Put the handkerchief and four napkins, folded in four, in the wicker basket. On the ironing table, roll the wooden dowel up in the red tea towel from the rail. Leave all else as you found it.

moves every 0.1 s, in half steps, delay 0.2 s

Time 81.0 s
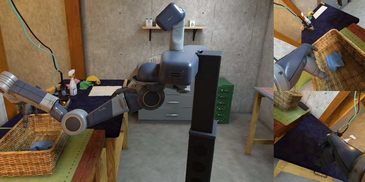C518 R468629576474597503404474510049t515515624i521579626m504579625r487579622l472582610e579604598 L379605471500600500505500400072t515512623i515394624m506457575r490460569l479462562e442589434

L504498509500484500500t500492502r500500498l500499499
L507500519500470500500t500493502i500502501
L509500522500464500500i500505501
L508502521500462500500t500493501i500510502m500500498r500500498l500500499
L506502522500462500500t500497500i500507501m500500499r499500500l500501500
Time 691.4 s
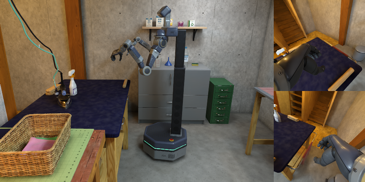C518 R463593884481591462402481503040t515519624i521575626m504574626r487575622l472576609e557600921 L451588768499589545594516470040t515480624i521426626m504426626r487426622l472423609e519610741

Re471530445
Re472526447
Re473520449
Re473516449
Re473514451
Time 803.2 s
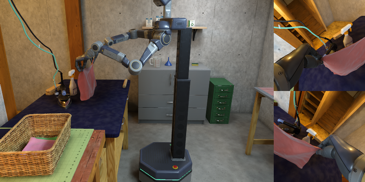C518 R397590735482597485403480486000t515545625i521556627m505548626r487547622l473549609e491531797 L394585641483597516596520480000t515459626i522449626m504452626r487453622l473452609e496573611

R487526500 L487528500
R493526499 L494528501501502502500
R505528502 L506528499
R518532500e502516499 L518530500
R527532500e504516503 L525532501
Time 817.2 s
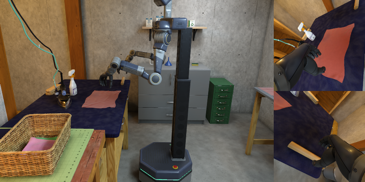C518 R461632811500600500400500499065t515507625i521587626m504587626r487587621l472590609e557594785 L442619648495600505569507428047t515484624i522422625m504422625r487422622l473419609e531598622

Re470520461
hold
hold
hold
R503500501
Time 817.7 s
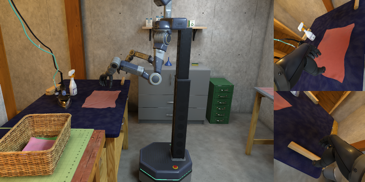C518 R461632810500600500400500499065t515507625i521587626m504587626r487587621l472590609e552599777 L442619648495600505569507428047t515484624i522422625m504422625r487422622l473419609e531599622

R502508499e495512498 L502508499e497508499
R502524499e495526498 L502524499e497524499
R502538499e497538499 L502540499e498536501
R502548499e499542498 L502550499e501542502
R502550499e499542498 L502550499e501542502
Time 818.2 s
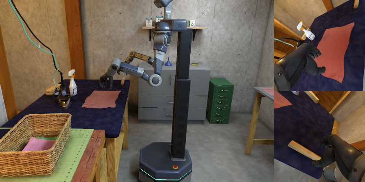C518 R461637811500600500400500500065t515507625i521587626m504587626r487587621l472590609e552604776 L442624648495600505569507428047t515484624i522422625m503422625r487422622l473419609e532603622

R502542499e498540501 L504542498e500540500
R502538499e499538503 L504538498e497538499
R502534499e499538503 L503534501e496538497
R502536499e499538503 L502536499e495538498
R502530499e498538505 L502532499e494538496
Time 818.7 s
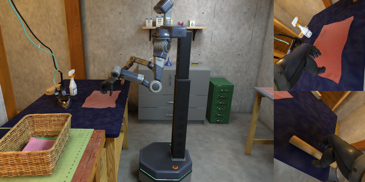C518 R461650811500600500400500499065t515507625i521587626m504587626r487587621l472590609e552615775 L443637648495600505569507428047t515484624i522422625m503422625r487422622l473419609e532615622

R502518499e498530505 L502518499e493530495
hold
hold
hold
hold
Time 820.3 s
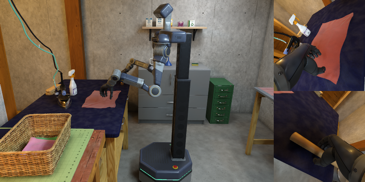C518 R461654811500600500400500499044t515516625i521575626m504574626r488575622l473577609e552621776 L442641648495600505569507428047t515484624i522422625m504422625r487422622l473419609e531621622

Rt500505500i500494500m500494500r500495500l500495500
Rt500505500i500494500m500494500r500495500l500495500
Rt500505500i500494500m500500499r500495500l500495500
Rt500505500i500494500r500495500l500495500
Rt500502499i500498499m500498499r500493500l500493500
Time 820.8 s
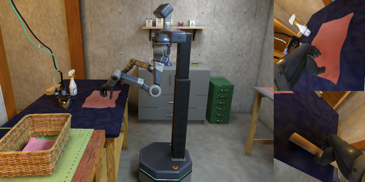C518 R461654810500600500400500499031t515521625i521567626m504567626r488568622l472571609e552621776 L442641648495600505569507428047t515484624i522422625m503422625r487422622l473419609e531621622

Rt501510498i499495498m501495500r500498500l500494500
Rt501519495i499491497m501493499r500498499
Rt502524494i499489497m500494499r500497499l500498500
Rm500494498
Ri500488497l500499500
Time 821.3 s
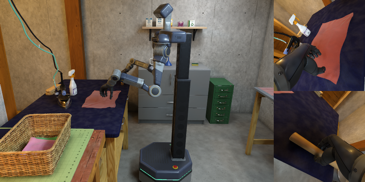C518 R461654811500600500400500499027t515523624i521565625m504565625r487565622l472562609e552621776 L442641648495600505569507428047t515484624i522422625m504422625r487422622l473419609e531621622

Rt501522494m500493498
hold
Ri499488496
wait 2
R502486499 L502492499
R502474499 L502484499
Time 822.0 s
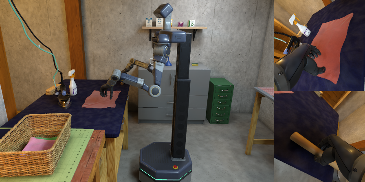C518 R461654811500600500400500499027t516523624i521565625m503565625r487564622l472561609e552621776 L442641648495600505569507428047t515484624i522422625m503422625r487422622l473419609e531621622

R502468499 L500482500
R502468499 L499482498
R502470499 L499484498
R502472499499500498500t499522494r501496499 L500486500
R502472499 L500488500
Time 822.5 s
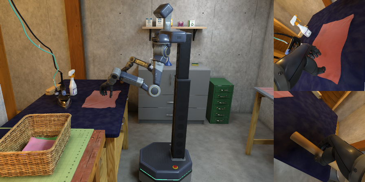C518 R461649810500600500400500499027t516523624i521565625m503565625r487564622l472561609e551621778 L442638648495600505569507428047t515484624i522422625m504422625r487422622l473419609e530620620

R502472499500498500500 L497490499500502500500
R500472491500490500500 L497492499500508500500
R500472478500480500500 L497492499500512500500
R497470462500474500500 L497492499500514500500
R495468445500474500500 L498494501500514500500
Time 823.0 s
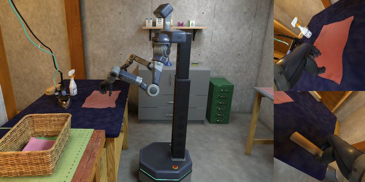C518 R461641809500600500400500494027t515523625i521565625m503565625r488564622l472561609e550618783 L441634648495600505566507425047t515484624i522422625m504422625r487422622l473419609e526618618

R493470432500476500500 L496494500500514500500
R493472423500476500500e491496509 L496494500500514500500t500501500m500499500r500499500
R492474419500474500500 L496494502500514500500
R492478419500474500500 L496494504500514500500
R492484421500476500500 L493494504500514500500
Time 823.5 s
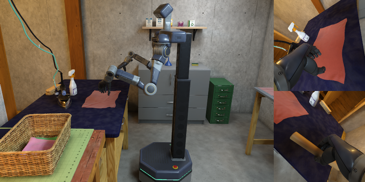C518 R458633792501600500405501470027t515523625i521565625m503565625r488564622l472561609e547617785 L439633649496600505555506417048t515485624i522422625m503422625r487421622l473419609e521615614

R493488423500476500500 L493496504500514500500
R494494429498472501500 L493496504500514500500
R494498434498470501500 L494494505499516498500
R495498436500470500500e478490511 L494494505499514498500
R495498436500470500500e476488514 L492496506500514500500i499499500l500499500
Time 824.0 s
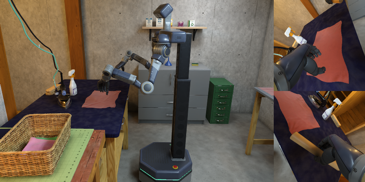C518 R456630771500600500416500446027t515523625i521565625m503565625r488564622l472561609e542617786 L437632650497600505543506410048t515485624i522422625m503421625r487421622l473419609e515611612

R495500436500470500500e471490510 L493496508500514500500
R494500434498470501500e468490507 L493494508498514501500i500499500
R494500434498470501500t498522494i500489497m501493497 L493496508498514501500
R494500434500470500500 L490496507500514500500
R494500434500470500500 L490496507500514500500
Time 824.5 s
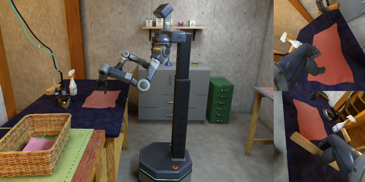C518 R454630754501600500433501426027t515523625i521565625m503565625r488564622l472561609e535614788 L435631652499600505531505405049t515485624i521421625m503421625r487421622l473418609e510608611

R494500434498470501500 L490498507500514500500
R494502434499470503500 L489498510500516500500
R494504434501470502500 L489496510500516500500
R494504434500470500500 L489496510498514501500
R496506433498470501500 L489498510500514500500
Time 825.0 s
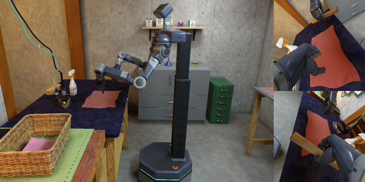C518 R451631733500600501460501408027t515523625i521565625m504565625r488564622l472561609e521610787 L431630654500600504515504401049t515485624i521421625m503421625r487421622l473418609e502602612

R496506433498470501500e449478487 L488498512500514500500
R494508434500470500500 L487498511500514500500
R494510434500470500500 L487498511500514500500
R496510437498474501500 L487498511498512501500
R498504461498484501500 L495498507498508501500
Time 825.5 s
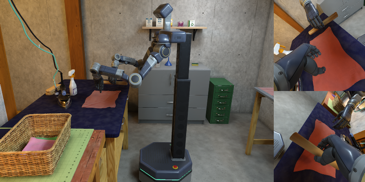C518 R449634715501600501489501401027t515523625i521565625m504565625r488564622l472561609e507604782 L427630657501600504501504400049t515485624i521421625m503421625r487421622l473418609e495597614

hold
hold
hold
hold
hold
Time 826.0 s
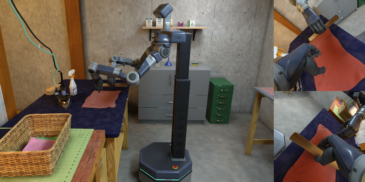C518 R448635708500600500499500400027t515523625i521565625m504565625r488564622l472561609e504603779 L425630658501600503496503400049t515485624i521421625m503421625r487421622l473418609e493596615

hold
R501498502
hold
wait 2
B503501500
B513503500
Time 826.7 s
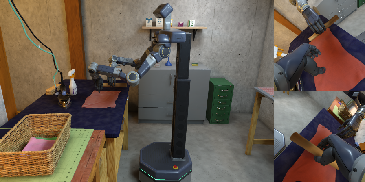C518 R448635708500600500499500400027t515523625i521565625m504565625r488564622l472561609e504603779 L425630658501600503497503400049t515485624i521421625m503421625r487421622l473418609e493596615

B525506500
B535508500
B538509499
B535508499
L505496502 B525506500
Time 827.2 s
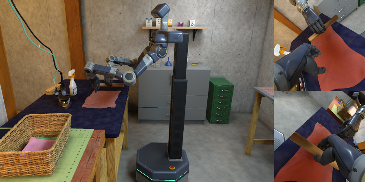C518 R436635706500600500499500400027t515523625i521565625m504565625r488564622l472561609e489603776 L413630656500600503497503400049t515485624i521421625m503421625r487421622l473418609e479595612

Rt500522494i500490497r500495498 B512503500
L517490503
hold
hold
hold
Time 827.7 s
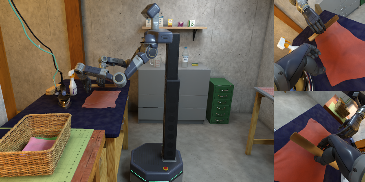C518 R426635703500600500499500400027t515523625i521565625m504565625r487564622l472561609e483603775 L403630654501600503496503400049t515485624i521421625m503421625r487421622l473418609e472596611

hold
hold
hold
R507496501501500502500
hold
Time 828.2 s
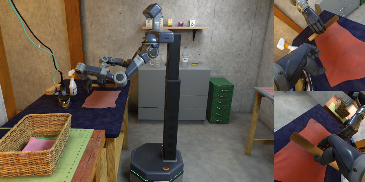C518 R426635704500600500499500400027t515523625i522565625m504564625r487564622l472561609e483603775 L404630654501600503496503400049t515485624i521421625m503421625r487421622l473418609e472596611

hold
R499516498
R500540496
R504550494
R504548494
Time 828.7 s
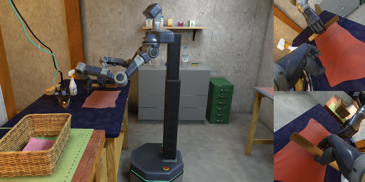C518 R427638703500600500499500400027t515523625i522565625m504564625r487564622l472561609e484604774 L404630654501600503496503400049t515485624i521421625m503421625r487421622l473418609e472596611

R503540496498498501500
R504532498m500492496r501496498
R502524499500500500500
R502518499
R502514499r500497499
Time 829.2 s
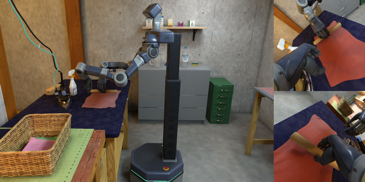C518 R427650702500600500499500400027t515523625i522565625m504564625r488564621l472561609e486608772 L404630654501600503496503400049t515485624i521421625m503421625r487421622l473418609e472596611

R502512499
R503508501
R503504501
R503502501
hold
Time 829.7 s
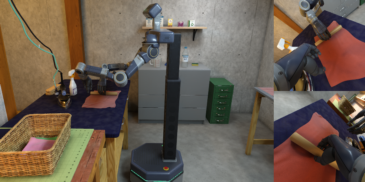C518 R427654702500600500499500400027t515523625i522565625m504564625r488564621l472561609e487608771 L404630654501600503496503400049t515485624i521421625m503421625r487421622l473418609e472596611

hold
Rt499520495i500491498m500493497r500498499
Rt499509498i500496499m500497499r500499500
Rt500499500i500501500m500501500r500501500
Rt500498500i500502500m500502500r500501500l500502500
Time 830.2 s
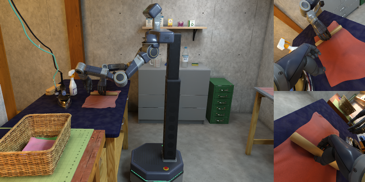C518 R427654702500600500499500400027t515523625i522565626m503565625r487565621l472561609e487609771 L404630654501600503496503400049t515485624i521421625m503421625r487421622l473418609e472596611

Rt500497500i500503500m500503500r500503500l500504500
Rt500497500i500504500m500504500r500504500l500505500
Rt500492500i500510500m500510500r500511500l500512500
Rt500494500i499511500m500511501r500512500l500514500
Rl500513500
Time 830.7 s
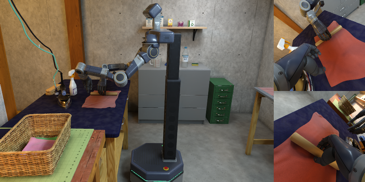C518 R427654702500600500499500400038t515518625i522571626m503570625r487570621l472568609e487609771 L404630654501600503496503400049t515485624i521421625m503421625r487421622l473418609e472596611

Rl500508500
Rr500502500
hold
hold
Rt500501500
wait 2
R502478499 L502500504
R502456499 L501502506
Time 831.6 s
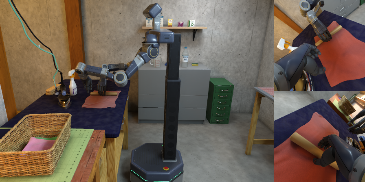C518 R427654702500600500499500400050t515514625i521579626m503579626r487580621l472581609e487609771 L404630654501600503496503400049t515485624i521421625m503421625r487421622l473418609e472596611

R501450502e483482511 L504502512
R501456502 L503504516
R503468501 L503504519
R505478502 L503504521
R511488508 L504504531
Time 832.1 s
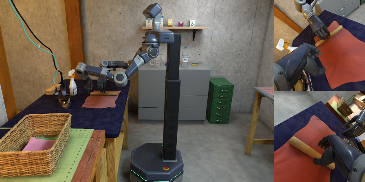C518 R427643702500600500499500400050t515514625i521579626m503579626r487580621l472581609e484605773 L404631657501600503496503400049t515485624i521421625m503421625r487421622l473418609e472596612

R520496517 L505504542498500501500
R533502531500502500500 L506504557496500502500
R544502541 L506504571
R552502548 L507504581498500501500
R557502552 L508506585
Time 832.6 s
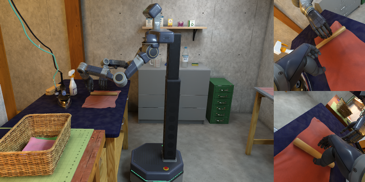C518 R432642707500600500498500400050t515514625i521579626m503579626r487580621l472581609e492609776 L405633669500600502496502400049t515485624i521421625m503421625r487421622l473418609e470597618

R554502551502502499500e560520517 L508508588498498501500
R549502545 L508508588498498501500
R539504534 L507508581498500501500e482488540
R528504524 L506508575498500501500e483484537
R518506514 L507512568
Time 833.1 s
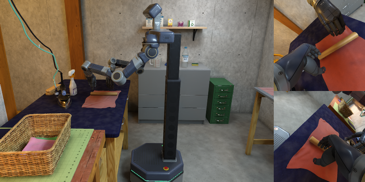C518 R445642719499600500497500400050t515514625i521579626m503579626r487580621l472581609e506614780 L406635691500600500497500400049t515485624i521421625m503421625r487421622l473418609e467597627

R510508506 L508516561
R506510504 L506518557
R506512504 L506520557
R505514502 L507522555
R504516503 L508526552
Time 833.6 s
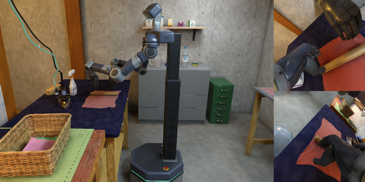C518 R449645723500600500497500400050t515514625i521579626m503579626r487580621l472581609e513617778 L407640711500600499497499400049t515485624i521421625m503421625r487421622l473418609e463594641

R504518503 L507528550
R504518500 L507526546
R504510498 L506516526
hold
L501498497
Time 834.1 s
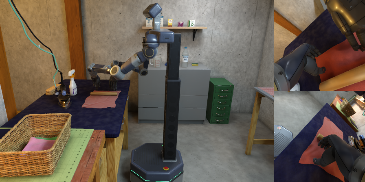C518 R450650724500600500497500400050t515514625i521579626m503579626r487580621l472581609e516618777 L409647725500600499497499400049t515485624i521421625m503421625r487421622l473418609e463593651

R501498497
hold
hold
hold
hold
R503498496 L503498496
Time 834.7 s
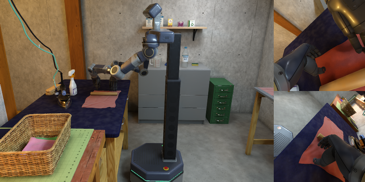C518 R450650724500600500497500400050t515514625i521579626m503579626r487580621l472581609e515618777 L408647726500600499497499400049t515485624i521421625m503421625r487421622l473418609e463593651

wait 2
L504498498
hold
R502502499 L504502498
R502508499 L504512498
R502514499 L502520499
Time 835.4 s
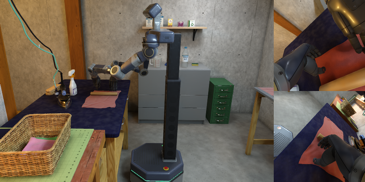C518 R450650724500600500497500400050t515514625i521579626m503579626r487580621l472581609e515618777 L409647725500600499497499400049t515485624i521421625m503421625r487421622l473418609e463593650

R503514501 L502520499
R503514501 L502520499
R502512499 L504520498
R502510499 L504516498
R502508499 L502510499
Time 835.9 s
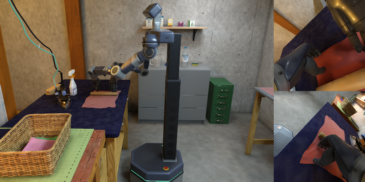C518 R450654724500600500497500400050t515514625i521579626m503579626r487580621l472581609e517619776 L409653726500600499497499400049t515485624i521421625m503421625r487421622l473418609e464594652

R502508499 L502506499
R504508498 L504506498
R504506498t500505500i500495500m501494500r500495500l500496500 L503506496t500495500i500505500m501505500r500505500l500505500
R503506496 L502504495
R502506495i500494500r500495500l500496500 L503504492t500495500i500505500m500505500r500505500l500505500
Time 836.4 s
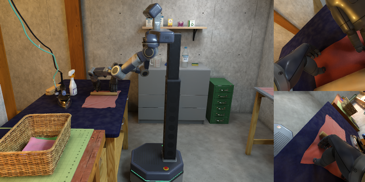C518 R450655724500600500497500400049t515515625i521579626m504578626r487579621l472581609e518619775 L409655726500600499497499400047t515484624i521422625m504422625r487422622l473419609e465594653

R502506495t500505500i500494500m500494500r500495500l500496500 L503504492t500496500i500505500m500505500r500505500l500505500
R502506495t500505500i500494500m500494500r500495500l500496500 L503504492t500496500i500505500m500505500r500505500l500505500
Rt500505500i500494500m500494500r500495500l500496500 L503504492t500496500i500505500m500505500r500505500l500505500
R501506497t500505500i500494500m500494500r500495500l500496500 L502504490t500496500i500505500m500505500r500505500l500505500
R502506495t501506500i500494500m500494500r500495500l500495500 Lt500496500i500505500m500505500r500505500l500505500
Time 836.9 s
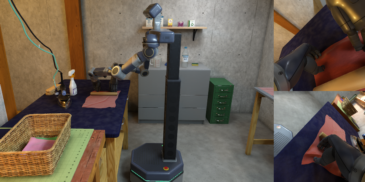C518 R450655723500600500497500400035t514520625i521570626m504569626r487571621l472574609e517619775 L409655725500600500497500400033t515477624i521429625m504431625r487430622l473428609e465595652

R502506495t500506500i500494500m500494500r500495500l500495500 L501504493t500496500i500505500m500505500r500505500l500505500
R502506495t501506500i500494500m500494500r500495500l500495500 L503504492t500496500i500504500m500505500r500505500l500505500
R502506495t500507500i500494500m500494500r500495500l500495500 L503504492t500495500i500504500m500505500r500506500l500505500
R502506495t500507500i500494500m500494500r500495500l500494500 L503504492t500495500i500504500m500505500r500506500l500505500
R502506495t500507499i500493499m500494499r500495500l500494500 L502504490t500495500i500504500m500505500r500506500l500505500
